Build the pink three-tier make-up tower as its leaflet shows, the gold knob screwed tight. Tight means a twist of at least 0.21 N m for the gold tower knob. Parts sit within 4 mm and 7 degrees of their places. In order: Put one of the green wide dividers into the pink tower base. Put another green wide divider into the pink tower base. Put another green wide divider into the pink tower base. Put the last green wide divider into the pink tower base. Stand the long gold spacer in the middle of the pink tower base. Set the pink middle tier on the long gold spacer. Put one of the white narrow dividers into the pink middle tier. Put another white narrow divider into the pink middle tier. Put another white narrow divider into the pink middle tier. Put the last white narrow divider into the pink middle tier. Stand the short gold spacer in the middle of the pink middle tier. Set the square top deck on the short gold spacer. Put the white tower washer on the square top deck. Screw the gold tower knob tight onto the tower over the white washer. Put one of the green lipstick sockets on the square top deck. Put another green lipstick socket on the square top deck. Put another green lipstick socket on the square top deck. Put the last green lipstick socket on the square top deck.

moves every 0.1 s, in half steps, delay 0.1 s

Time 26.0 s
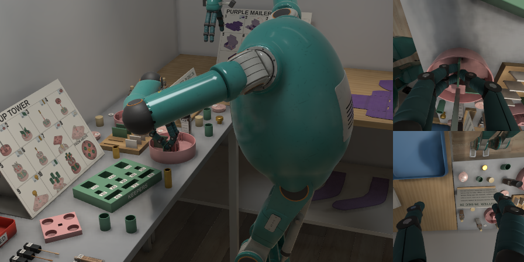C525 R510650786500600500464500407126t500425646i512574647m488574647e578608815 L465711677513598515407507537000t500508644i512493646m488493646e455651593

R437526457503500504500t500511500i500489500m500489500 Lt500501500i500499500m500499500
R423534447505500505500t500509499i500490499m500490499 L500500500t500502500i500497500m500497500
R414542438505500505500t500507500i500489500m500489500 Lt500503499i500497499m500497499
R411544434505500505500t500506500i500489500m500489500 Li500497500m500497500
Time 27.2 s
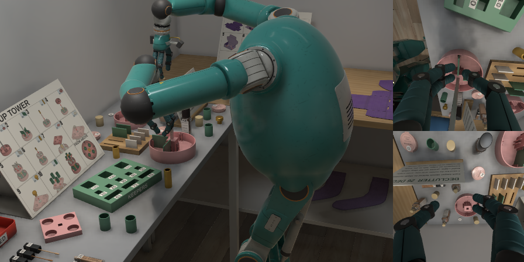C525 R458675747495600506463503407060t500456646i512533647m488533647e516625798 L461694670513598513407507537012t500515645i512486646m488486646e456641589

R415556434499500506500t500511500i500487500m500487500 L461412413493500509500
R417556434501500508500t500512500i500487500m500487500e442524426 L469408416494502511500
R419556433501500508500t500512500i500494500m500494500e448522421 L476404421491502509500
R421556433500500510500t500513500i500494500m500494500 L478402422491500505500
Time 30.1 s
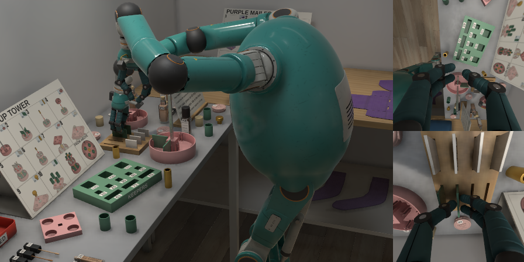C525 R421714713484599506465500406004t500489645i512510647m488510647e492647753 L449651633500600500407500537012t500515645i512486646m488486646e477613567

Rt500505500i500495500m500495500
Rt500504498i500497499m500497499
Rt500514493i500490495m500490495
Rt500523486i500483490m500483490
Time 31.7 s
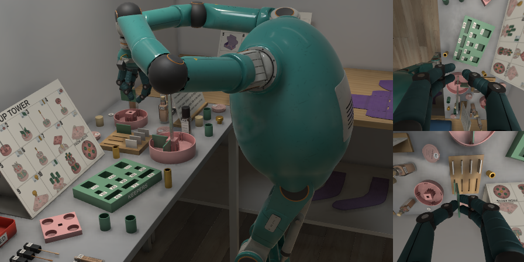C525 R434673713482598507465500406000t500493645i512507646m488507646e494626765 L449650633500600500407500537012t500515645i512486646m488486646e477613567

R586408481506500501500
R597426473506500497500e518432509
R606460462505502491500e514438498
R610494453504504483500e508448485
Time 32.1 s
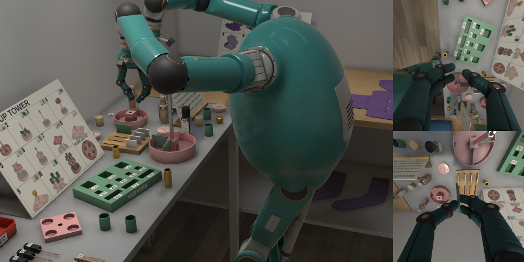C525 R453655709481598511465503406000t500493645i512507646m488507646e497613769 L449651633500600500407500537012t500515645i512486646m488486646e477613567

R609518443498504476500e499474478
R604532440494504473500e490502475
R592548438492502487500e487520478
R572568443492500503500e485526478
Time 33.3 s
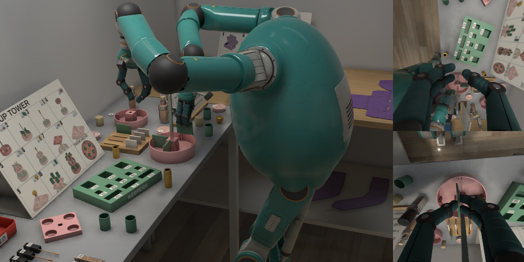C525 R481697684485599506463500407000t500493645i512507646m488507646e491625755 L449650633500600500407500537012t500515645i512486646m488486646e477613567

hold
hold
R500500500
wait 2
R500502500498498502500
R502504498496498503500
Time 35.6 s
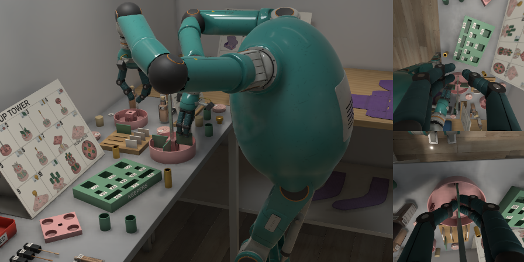C525 R481705682480598498466492406000t500492645i512507646m488507646e491631757 L449650633500600500407500537012t500515645i512486646m488486646e477613567

R500512500
R500512500
R500512500
R500510500
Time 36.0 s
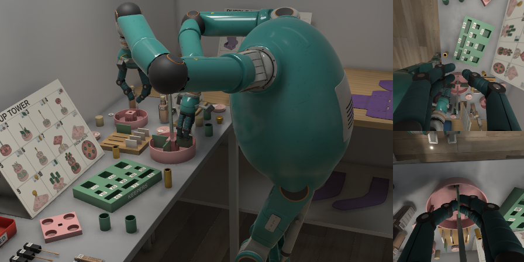C525 R481708682481598499466492406000t500492645i512507646m488507646e491633757 L449650633500600500407500537012t500515645i512486646m488486646e477613567

R500510500
R500510500
R500512500
R500512500
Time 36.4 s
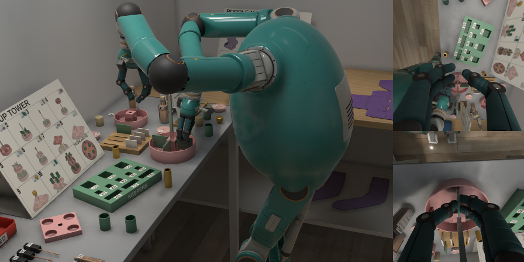C525 R481710682480598499466492406000t500492645i512507646m488507646e491635756 L449650633500600500407500537012t500515645i512486646m488486646e477613567

R500508500
R500504500
hold
hold
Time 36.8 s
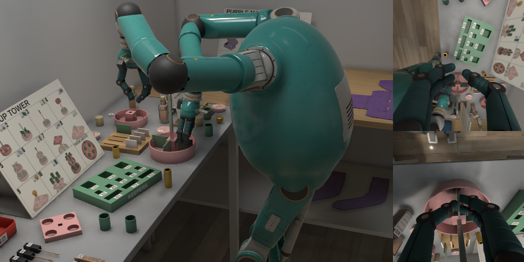C525 R481712682480598498466492406000t500492645i512507646m488507646e491636756 L449650633500600500407500537012t500515645i512486646m488486646e477613567

Rt500518491i500485493m500485493
Rt500506497i500495498m500495498
Rt500499500i500501500m500501500
Rt500498500i500502500m500502500
Rt500497500i500503500m500503500
Rt500496500i500504500m500504500
Rt500495500i500505500m500505500
hold
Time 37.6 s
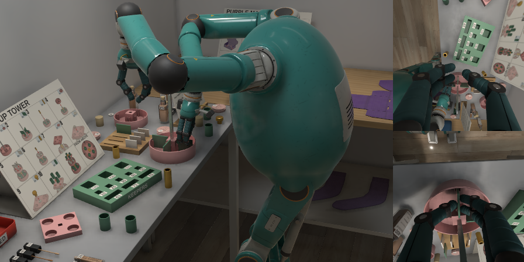C525 R481712682481598499466492406005t500488645i512511646m488510646e491636756 L449650633500600500407500537012t500515645i512486646m488486646e477613567

hold
hold
R500496500
R500478500
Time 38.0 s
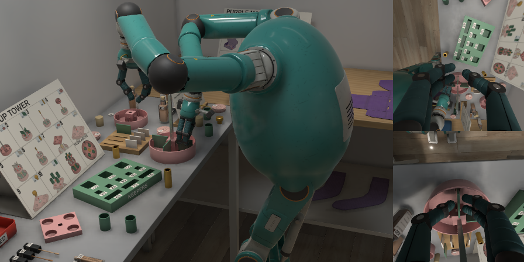C525 R481712682480598499466492406013t500485645i512514646m488514646e491636756 L449650633500600500407500537012t500515645i512486646m488486646e477613567

R500452498
R501424494
R502404490
R503388491
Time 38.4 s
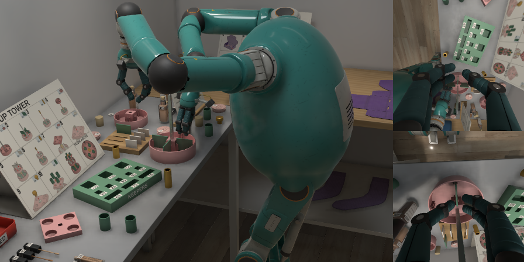C525 R481702682480598498466492406013t500485645i512514646m488514646e491630757 L449650633500600500407500537012t500515645i512486646m488486646e477613567

R504382497502500498500
R501382506e513424506
R496382517502500498500
R491386534503500493500
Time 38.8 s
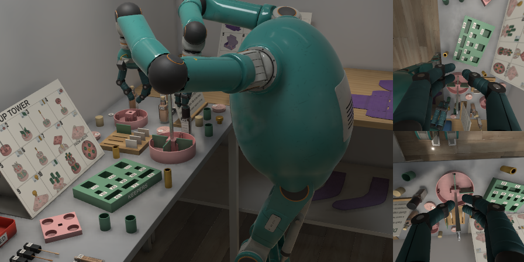C525 R482674682481598499466493406013t500485645i512514646m488514646e493615757 L449651633500600500407500537012t500515645i512486646m488486646e477613567

R483394549502500490500
R465416566504500485500
R449442580505500481500
R439476590507502481500
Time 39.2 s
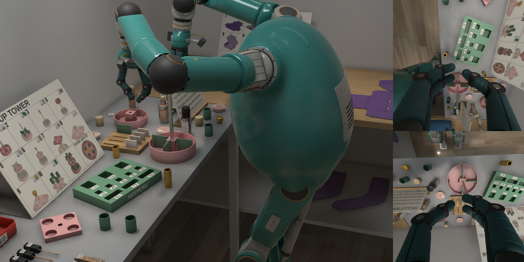C525 R477654694490599501466498406013t500485645i512514646m488514646e498605765 L449650633500600500407500537012t500515645i512486646m488486646e477613567

R431508591510502486500
R425538578512500496500
R418556561511500504500
R411564542507500509500e491530497
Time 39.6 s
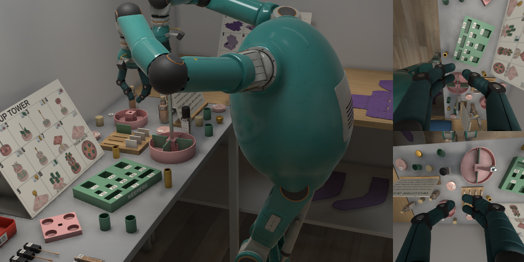C525 R461657712497600508466506406013t500485645i512514646m488514646e500609772 L449650633500600500407500537012t500515645i512486646m488486646e477613567

R405568528502500512500e486532490
R406574518498500514500e484540486
R409582516498500512500
R415584513498500512500
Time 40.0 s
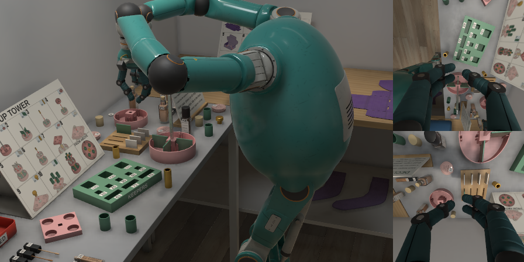C525 R444670718491599509465505407013t500485645i512514646m488514646e497617770 L449651633500600500407500537012t500515645i512486646m488486646e477613567

R425594509496500511500
R440598505
R456596505499500506500
R472576502499500506500
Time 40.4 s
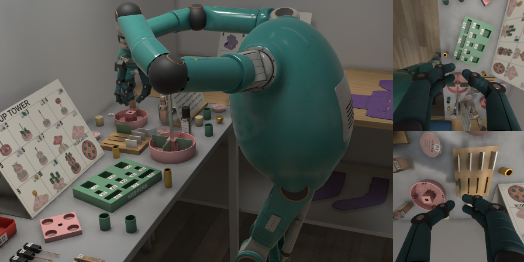C525 R427692720486599507464502407013t500485645i512514646m488514646e494629765 L449650633500600500407500537012t500515645i512486646m488486646e477613567

R486554502
R494530501
Re500500498
R500502500
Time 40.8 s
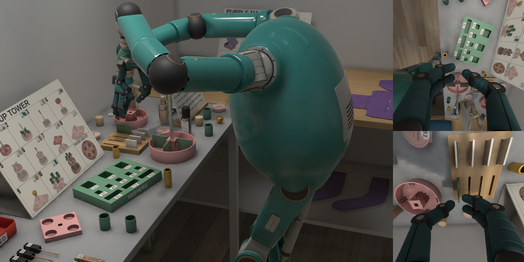C525 R424702721484598506464500407013t500485645i512514646m488514646e493636763 L449650633500600500407500537012t500515645i512486646m488486646e477613567

hold
hold
hold
R500516500
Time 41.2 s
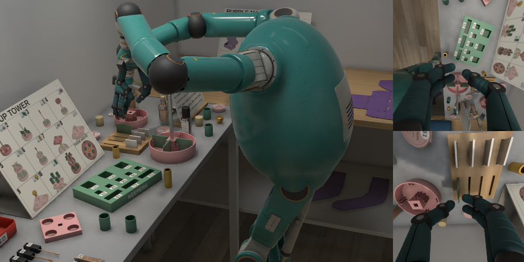C525 R424702721483598506465500407013t500485645i512514646m488514646e493636763 L449650633500600500407500537012t500515645i512486646m488486646e477613567

R502534500
R502544500
R500542500
R500538500
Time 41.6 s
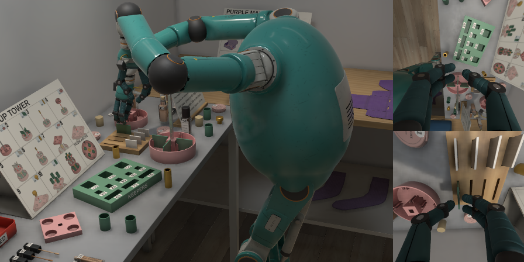C525 R424709721484598506464500407013t500485645i512514646m488514646e493639763 L449650633500600500407500537012t500515645i512486646m488486646e477613567

R500530500
R500516500
hold
hold
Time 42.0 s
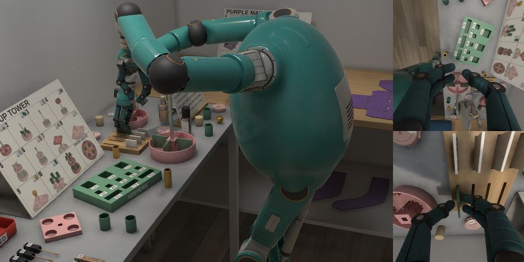C525 R424714721483598506464500407013t500485645i512514646m488514646e493643762 L449650633500600500407500537012t500515645i512486646m488486646e477613567

Rt500504500i500496500m500496500
Ri500495500m500495500
Rt500504500
Rt500504500i500495500m500495500
Rt500504500i500495500m500495500
Rt500504500i500495500m500495500
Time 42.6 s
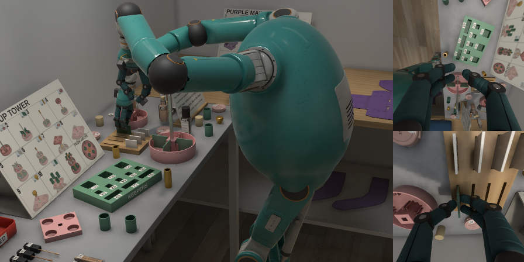C525 R424714721483598506464500407004t500489645i512510647m488510647e493643762 L449650633500600500407500537012t500515645i512486646m488486646e477613567

Rt500504499i500497499m500497499
Rt500513493i500490495m500490495
Rt500522487i500483491m500483491
Rt500525485i500481490m500481490
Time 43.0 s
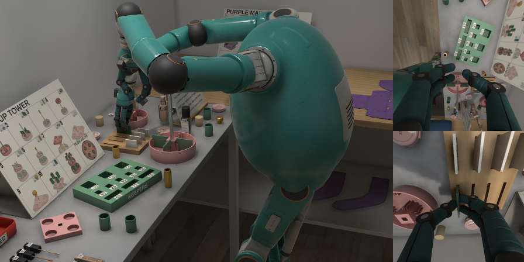C525 R424714721483598506465500407000t500490646i512508647m488508647e493643762 L449650633500600500407500537012t500515645i512486646m488486646e477613567

R500496500i500481490m500481490
R500478500
R500456500
R502438500
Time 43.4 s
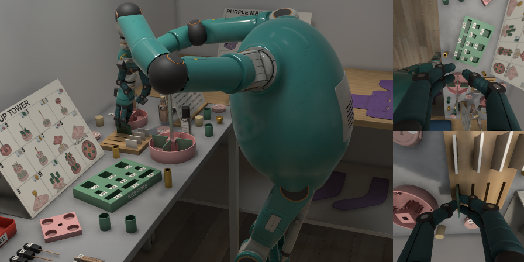C525 R424712721483598506465500406000t500492645i512507646m488507646e493642762 L449650633500600500407500537012t500515645i512486646m488486646e477613567

R508426501498496498500e502454516
R529416508498478498500e515446544
R551410519498460500500e529446572
R569422526496444501500e543458587
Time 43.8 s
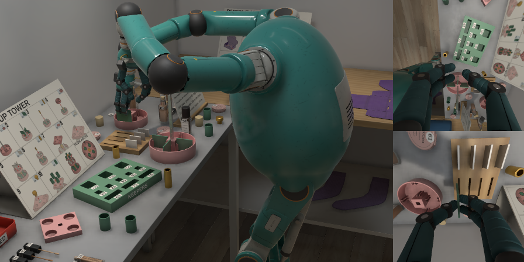C525 R427697721483598504471499404000t500492645i512507646m488507646e494633767 L449650633500600500407500537012t500515645i512486646m488486646e477613567

R579436525496432501500
R586452507498428498500
R591468486497428494500
R592488464497428494500
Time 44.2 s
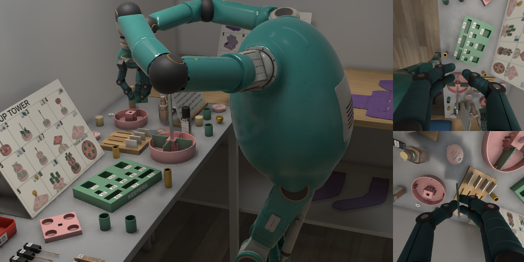C525 R443682725482598495516498401000t500492645i512507646m488507646e504625784 L449650633500600500407500537012t500515645i512486646m488486646e477613567

R591508448497428496500
R581534435498428498500
R568552429500428500500e485528484
R554564427501432504500e475532469
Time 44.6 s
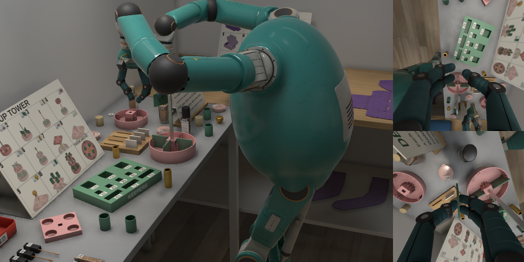C525 R462684715489598486564496423000t500492645i512507646m488507646e507628788 L449650633500600500407500537012t500515645i512486646m488486646e477613567

R542562431503438506500
R534550444503454504500
R523532464500472502500
R513518482500486500500
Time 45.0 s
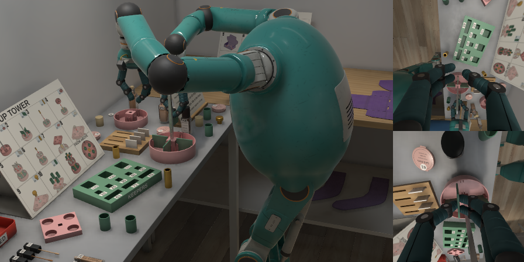C525 R472696701493598484591500458000t500492645i512507646m488507646e501635781 L449650633500600500407500537012t500515645i512486646m488486646e477613567

R507510493500494500500
hold
hold
R500500500500500500500
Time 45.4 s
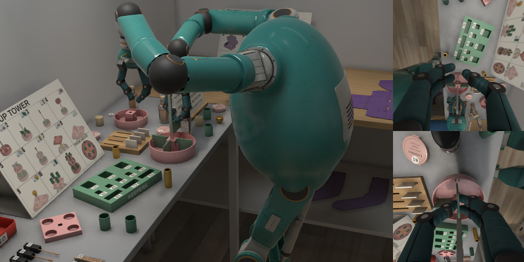C525 R474699698494598484594500465000t500492645i512507646m488507646e500636779 L449650633500600500407500537012t500515645i512486646m488486646e477613567

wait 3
R500504502497500496500
R498506502497498494500
R499506504497498494500
R498508502
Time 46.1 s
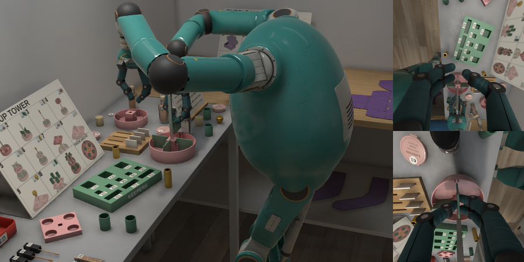C525 R474699698496598482594497466000t500492645i512507646m488507646e501637780 L449650633500600500407500537012t500515645i512486646m488486646e477613567

R500510502498500498500
R500512500
R500512498
R500510498
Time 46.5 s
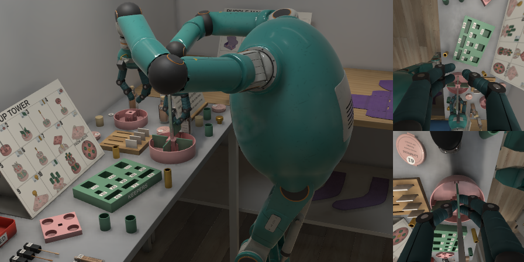C525 R474701699498598481594495466000t500492645i512507646m488507646e501639780 L449650633500600500407500537012t500515645i512486646m488486646e477613567

R500510498
R500510498
R500510500
R500510500
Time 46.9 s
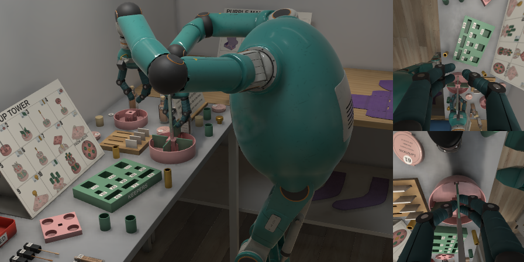C525 R474704698498598481594495466000t500492645i512507646m488507646e501640780 L449650633500600500407500537012t500515645i512486646m488486646e477613567

R500512500
R500512500
R500510500
R500510500
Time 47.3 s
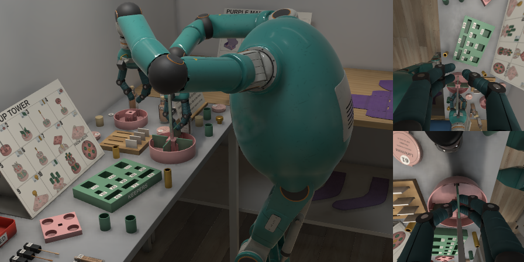C525 R474706698498598481594495466000t500492645i512507646m488507646e501642780 L449650633500600500407500537012t500515645i512486646m488486646e477613567

R500510500
R500512500
R498510500
R498510500
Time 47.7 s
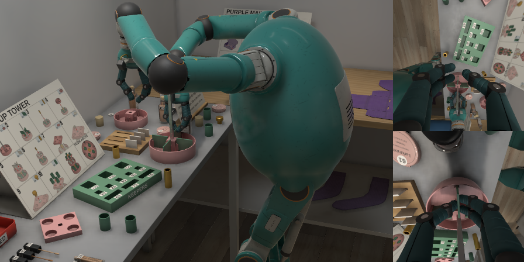C525 R474708698498598481594495466000t500492645i512507646m488507646e501643780 L449650633500600500407500537012t500515645i512486646m488486646e477613567

R500510500
R502512500
R500512500
R500508500
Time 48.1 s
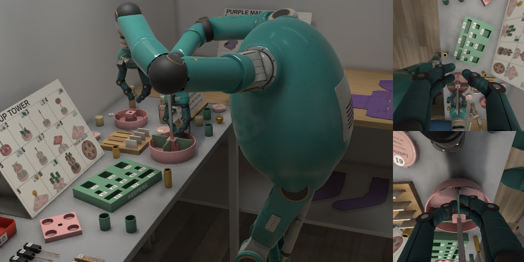C525 R474710698498598481594495466000t500492645i512507646m488507646e501644780 L449650633500600500407500537012t500515645i512486646m488486646e477613567

hold
hold
Rt500518491i500485493m500485493 L504520497502500498500t500505500i500495500m500495500
Rt500506497i500495498m500495498 L509544495507502495500t500512500i500488500m500488500
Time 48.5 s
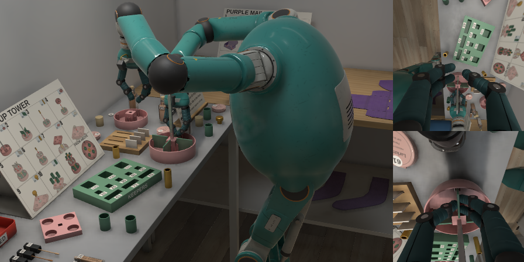C525 R474712698498598481594495466000t500492645i512507646m488507646e501645779 L449650633500600500407500537012t500515645i512486646m488486646e477613567

Rt500499500i500501500m500501500 L517570493517504489500
R500500500t500498500i500502500m500502500 L524588498524506484500
Rt500497500i500503500m500503500 L533600501529506479500
Rt500496500i500504500m500504500 L536604501531506477500
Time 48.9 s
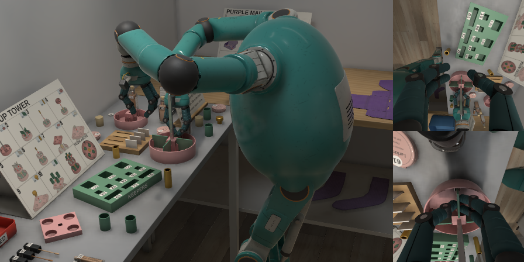C525 R474712698498598481594495466002t500490645i512509647m488509647e502645780 L452664632508599510408503540034t500526645i512475646m488475646e485611562

Rt500495500i500505500m500505500 L538604498532504481500
R500496500t500497500 L538606494532504487500
R500476500 L539600492531504493500
R497454505 L539588492530504496500
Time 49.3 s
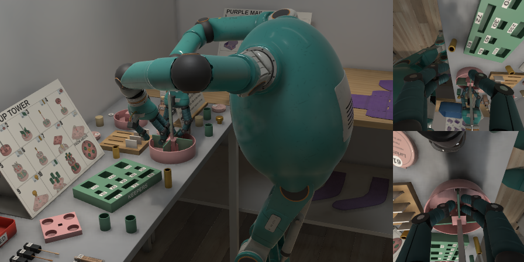C525 R474711698498598481594495466011t500485645i512513647m488513647e501645780 L461687633522592532411506545036t500527645i512474646m488474646e492609558

R479440523502502500500 L531566493522502499500
R460436546502504498500t500499500 L519544495512500500500
R442438569504506497500 L510522499506500501500
R430446585504508497500e518458526 L504510499
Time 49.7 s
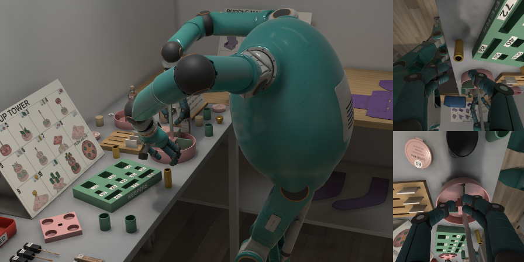C525 R470700703498598482593495465012t500485645i512514647m488514647e502638782 L467701631525585546411501547036t500527645i512474646m488474646e493610558

R431450593504510497500 L500502500
R436450601506512499500
R453452604508518499500
R468446608508522499500
